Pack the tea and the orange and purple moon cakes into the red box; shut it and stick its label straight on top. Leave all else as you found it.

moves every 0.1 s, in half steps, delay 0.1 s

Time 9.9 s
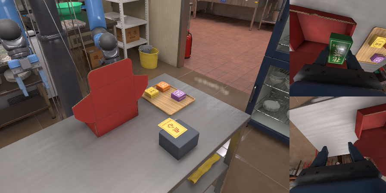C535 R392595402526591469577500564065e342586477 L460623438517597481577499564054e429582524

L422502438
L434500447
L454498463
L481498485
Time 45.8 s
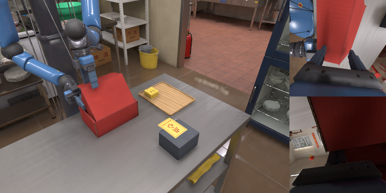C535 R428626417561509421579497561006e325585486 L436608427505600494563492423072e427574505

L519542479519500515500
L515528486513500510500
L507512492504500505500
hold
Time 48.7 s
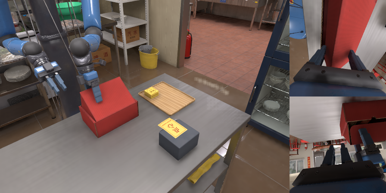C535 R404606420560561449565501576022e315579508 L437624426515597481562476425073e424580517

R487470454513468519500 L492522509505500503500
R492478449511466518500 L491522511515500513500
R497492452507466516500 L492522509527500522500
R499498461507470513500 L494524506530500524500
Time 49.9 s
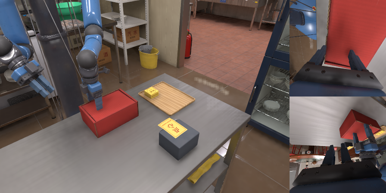C535 R401600406561576480532500595022e337586485 L435632429495600507563509423072e428573504

L520466497495500497500
L545456489485500489500
L567458483479500481500
L588466478473500475500
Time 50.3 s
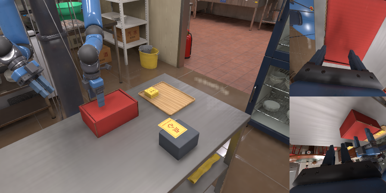C535 R401600405561576480532500595022e337586485 L442625427500600500563500423072e430575506

L599474475467500472500
L603478471467500472500
L603480471469500473500
L602486470472498477500
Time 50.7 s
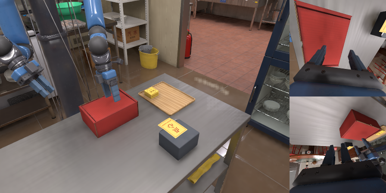C535 R401600405561576480532500595022e337586485 L464619421519595477560470426072e433577512

L600494469477498480500
L598500468482500483500
L598502468483500486500
L599504466483498486500
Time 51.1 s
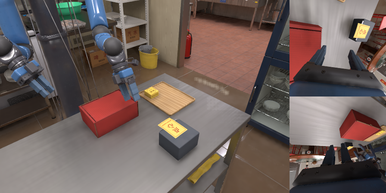C535 R401600405561576480532500595022e337586485 L485618414532587462555450433072e438575510

L595508466485498487500
L581520470485498487500
L568534474483498486500
L543544481483500486500
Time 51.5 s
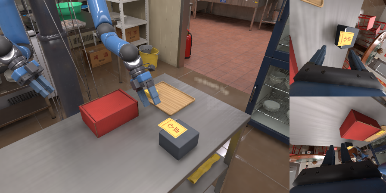C535 R401600405561576480532500595022e337586485 L505622408541578453550438440072e445572506

L521546487486500488500
L507532492492500493500
hold
hold
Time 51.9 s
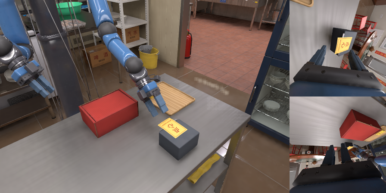C535 R401600405561576480532500595022e337586485 L510629405546571447546429446072e446571505

hold
L507512492500500500462
L513524485
L519526479500502500500
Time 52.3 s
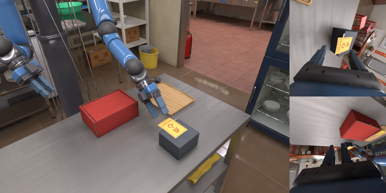C535 R401600405561576480532500595022e337586485 L511632403546571446546429446072e448568502

L521522475
L519514479
L515506486
L508502493
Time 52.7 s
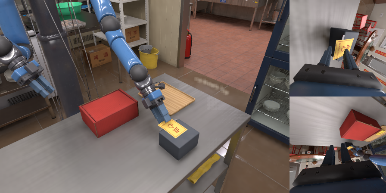C535 R401600405561576480532500595022e337586485 L515636399546571446545429446034e453559493

hold
hold
L498498499
R500500500500500500493 L498498499500500500466
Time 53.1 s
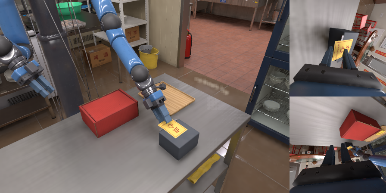C535 R401600405561576480532500595022e337586485 L515636398546571446545429446034e454558492

hold
L500500500
hold
hold
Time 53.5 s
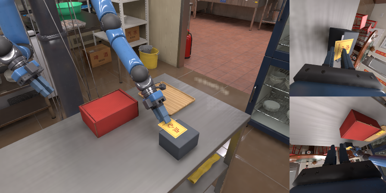C535 R401600405561576480532500595015e337586485 L515636398546571446545429446010e454558492

hold
hold
hold
L499498502
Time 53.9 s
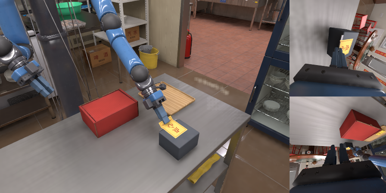C535 R401600405561576480532500595015e337586485 L516636398546571446545429446000e454558492

L503492499
L506484494
L510474490
L513470485
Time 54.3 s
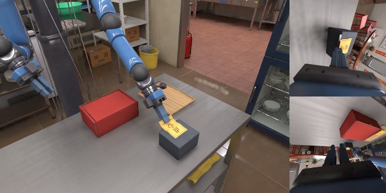C535 R401600405561576480532500595015e337586485 L516632397545571446545429446000e454557492

L512470486
L512468486
L512466486
L512464486
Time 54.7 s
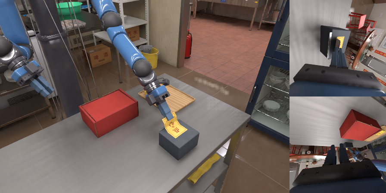C535 R401600405561577480532500595015e337586485 L519626394545571446545430445000e456555490

R504502500500496500500 L511458488
R512508500500492500500 L506454494
R524516498499488497500 L495444502498500499500
R536524497500482496500 L476444514498500499500
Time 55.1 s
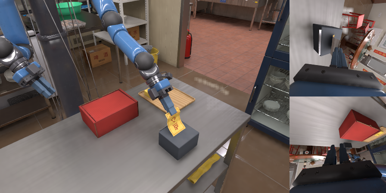C535 R404602405563576483527500596015e338586484 L520616392545571446545429446000e455557492

R543528497500476496500 L450454527496500495500
R546532496500474496500 L427468537494500494500
R547532494498476495500 L411482544494500494500
R547532494498476495500 L404488545492500493500
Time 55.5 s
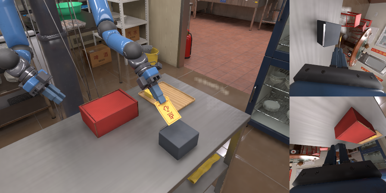C535 R414609404567574495508499600015e341586476 L506608400548567443543426448000e443572505

R546532496500474496500 L400494547491500492500
R544532495500476496500 L398496546491500492500
R541528496499478497500 L402498544491502492500
R534524496499482497500 L403502542489502491500
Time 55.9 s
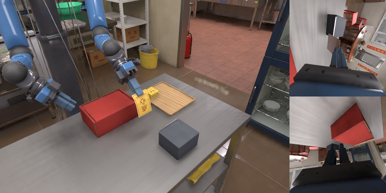C535 R424616403569572508490499599015e346585468 L484606410551560439538420453000e431581522

R522516498499488497500 L406506541485500487500
R512508500499494497500 L410508541483500486500
L415510542481500485500
L421512538481500485500
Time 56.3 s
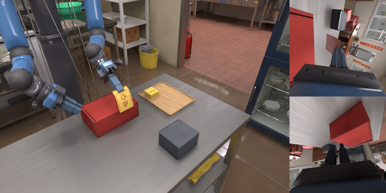C535 R428619402570570512484500599015e348584465 L465608419557547432530412464000e423585538

L434514536485502487500
L451516534489502491500
L466516527492500493500
L479514520496500495500
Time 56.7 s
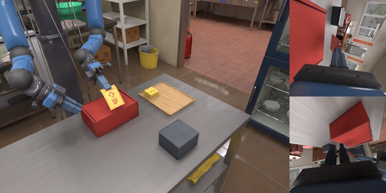C535 R428618402570570512484500599015e348584465 L453611427560535428522406472000e422586549

L490508513497500498500
L497504505
hold
hold
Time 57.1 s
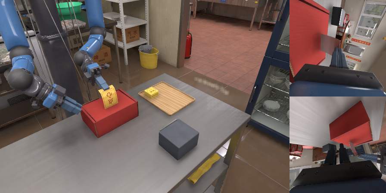C535 R428618402570570511484500599015e348584465 L452612428560534427521406474000e422586550

R507502504499496502500 L507498492
R511504509497492505500 L513498485500502500500
R515504511497490505500 L517500482
R516504512497488505500 L517502482500502500500
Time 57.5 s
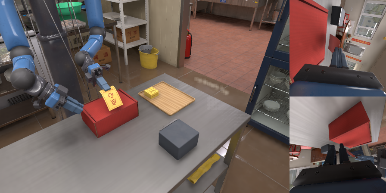C535 R430619404568572514479501598015e349584464 L454612425559534427521406474000e422586548

R516504512496488507500 L512504486
R515504511496488507500 L504508493
R516504512497488505500 L495510504
R515504513497488505500 L489512512
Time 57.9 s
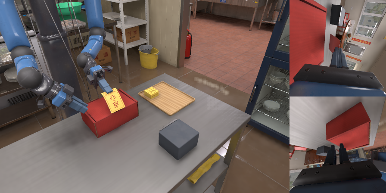C535 R433620406563576518470502595015e352583462 L455614424559534426521406474000e422586547

R515506513496490507500 L484514521
R516506512494490506500 L482514524
R516504512495488504500 L481518526
R516504512497488505500 L479522525
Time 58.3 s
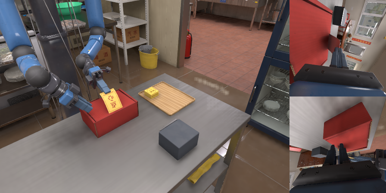C535 R437622409558579520462504592015e355582460 L451617429559534427521406474000e422586551

R515504511496490507500 L480526523
R515504511496488507500 L483530522
R516504512497488505500 L485530519
R516506512497490505500 L487530515
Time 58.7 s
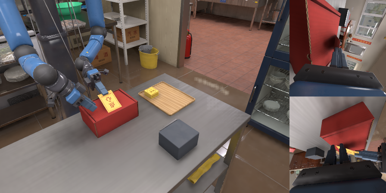C535 R440623411552582523454504589015e358581458 L447623434559534427521406474000e422586554

R513504510497490505500 L490528513
R511502509498492503500 L491524511
R506502506499496502500 L494514506
hold
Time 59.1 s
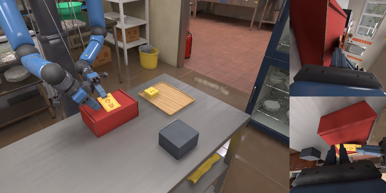C535 R443624413548584525449504586015e361580457 L446628436559534427521406474000e423586555

hold
hold
R521504516498494503500
R541508532497490505500
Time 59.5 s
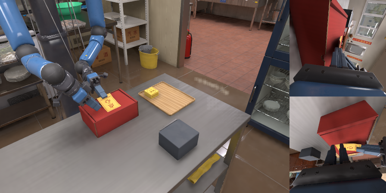C535 R444624414547585525447504585015e362580457 L446628436559534427521406474000e423586555

R555510545496488507500
R559512547494486506500
R549514539495488504500
R531518527498492503500
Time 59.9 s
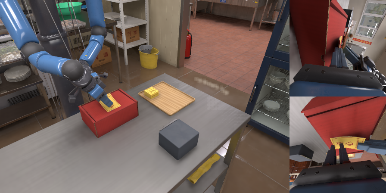C535 R456627424540588526439504579015e369578457 L446628436559534426521406474000e423586555

R515520513499496502500
R504522505
R500514500
R498508499
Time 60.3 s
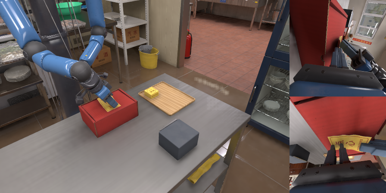C535 R458630425539588527438504578015e371577457 L446628436559534427521406474000e423586555

R498508499
hold
hold
L500500500500500500514
hold
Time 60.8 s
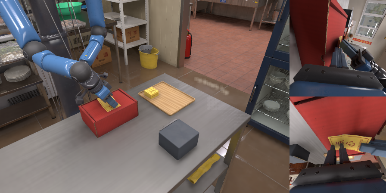C535 R458630425539588527438504578015e371577457 L446628436559534427521406474000e423586555

hold
hold
hold
hold
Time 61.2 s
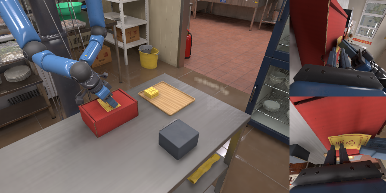C535 R458630425539588527438504578015e371577457 L446628436559534427521406474014e423586555

L495498504502500501500
L488496514503500504500
L484494521504500505500
L482492524505500503500
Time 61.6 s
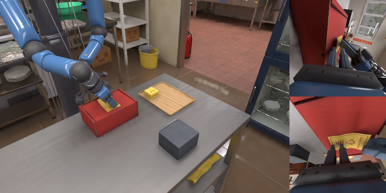C535 R458630425539588527438504578015e371577457 L444628438558536427522407472014e423586557

L489488528507500504500
L506480531509500508500
R498502499 L524474534512500511500
R498488499 L538470538514500512500
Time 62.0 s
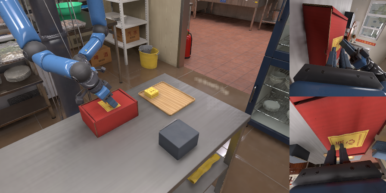C535 R458630425539588527438504578015e371577457 L443624445556543429527410467014e424585565

R488482493 L554468539516500512500
R468488484 L570468539516500512500
R462504486 L579468540515500513500
R481518494 L581468539515500513500
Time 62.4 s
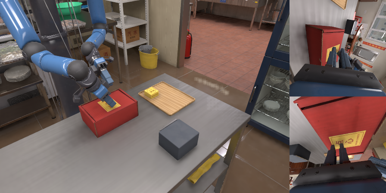C535 R454629423539588527438504578015e368578458 L456617453551556435535417456014e420584571

R497522498 L583470540516500512500
L585470541518500513500
R503502499 L582472537516500512500
R504488500 L576474531515500511500
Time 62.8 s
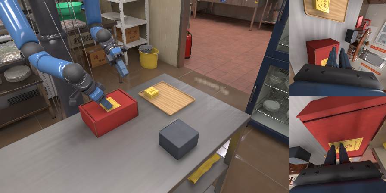C535 R452631423539588527438504578015e368578458 L474610462545568443543427446014e414585565

R523482515 L554482523511500509500
R553488544 L523490513
R556502547
R529516526
